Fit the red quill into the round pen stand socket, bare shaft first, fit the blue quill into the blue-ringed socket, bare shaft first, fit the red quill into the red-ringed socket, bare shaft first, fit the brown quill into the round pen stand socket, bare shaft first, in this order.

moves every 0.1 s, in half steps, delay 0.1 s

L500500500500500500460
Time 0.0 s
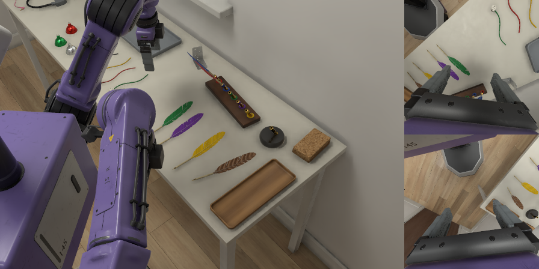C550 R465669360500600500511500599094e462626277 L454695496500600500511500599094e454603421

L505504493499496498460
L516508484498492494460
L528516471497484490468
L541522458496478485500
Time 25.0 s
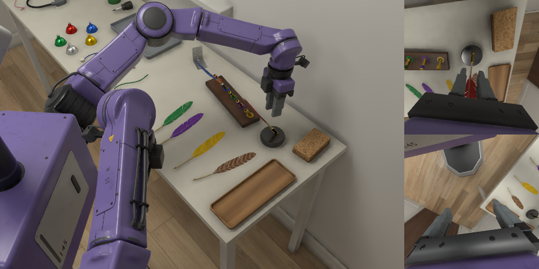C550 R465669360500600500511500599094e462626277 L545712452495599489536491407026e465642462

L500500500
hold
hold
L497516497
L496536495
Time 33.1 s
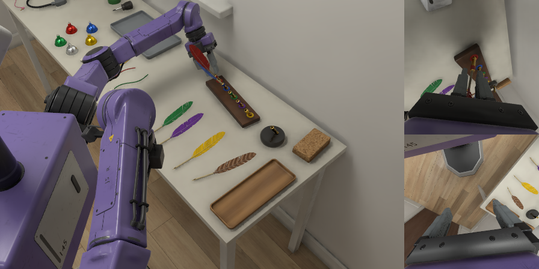C550 R465669360500600500511500599094e462626277 L501727514536584460590458493026e417686482

hold
L497490503
L491476510
L483456520
L475440526
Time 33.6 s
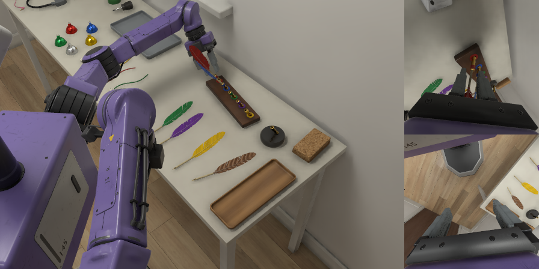C550 R465669360500600500511500599094e462626277 L500724515536584460590458493026e417685483

L481422524507504496500
L497406513515508490500
L516396494522516482500
L527398480524524475500
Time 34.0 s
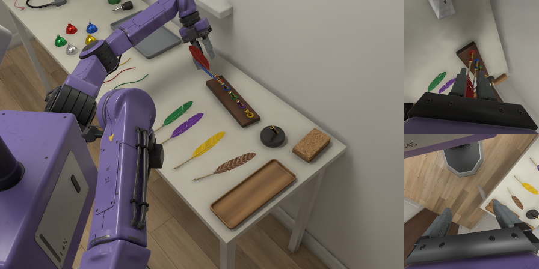C550 R465669360500600500511500599094e462626277 L498712519538585463589456490026e416681484

L530410467519530473500
L531428459514534473500
L530444454508538475500
L527456451504540476500
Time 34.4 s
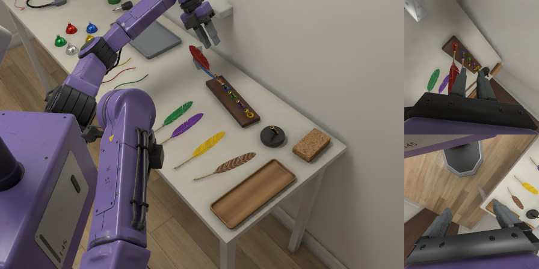C550 R465669360500600500511500599094e462626277 L503695513546582466576444467026e416679484

L525466448501542479500
L522474445501542479500
L519482445500544482500
L518488446500544482500
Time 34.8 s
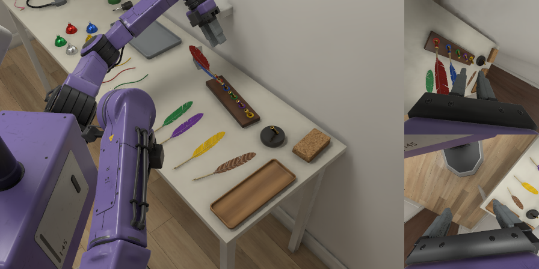C550 R465669360500600500511500599094e462626277 L508689504546577455557436449026e419678484

L516492448500544484500
L513496447500544484500
L512498449500544484500
L509502448500544484500
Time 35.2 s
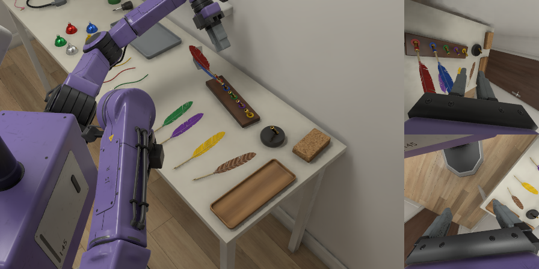C550 R465669360500600500511500599094e462626277 L511687495539573444534432436026e421675485

L509504448500544484500
L509508448501544486500
L509510448503544485500
L507512450503542485500
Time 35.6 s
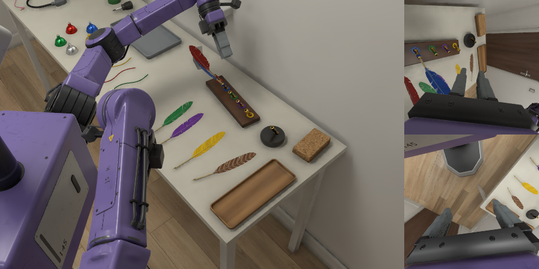C550 R465669360500600500511500599094e462626277 L512688485529570435509430429026e424671485

L506512451503542485500
L504512452503544485500
L504514452503544485500
L503518451503544485500
